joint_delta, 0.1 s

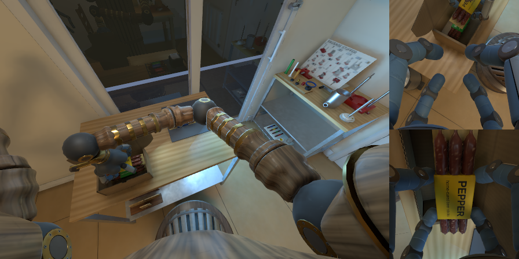R joints -14 70 -84 106 60 -103 145, 391 301 140, 21 6 -98, 85 -50 15, 76, tips 0 -48 178, 50 1 178, 2 48 178, -49 -1 178. L joints 26 111 100 132 -115 -111 -66, 247 527 310, 50 -50 -71, -15 -85 50, 50, tips 0 35 179, 35 0 179, 0 -35 179, -34 0 178. Torso joints 320. Base. Camera 108 -4 755, 58 -8 -81, -13 -99 0

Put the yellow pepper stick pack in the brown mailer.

R480500508466507506488485t500508498i489492497m492490497r510508497 L500500500501500500499499t500500500i500500500m500500500r500500500 T501 B500500500
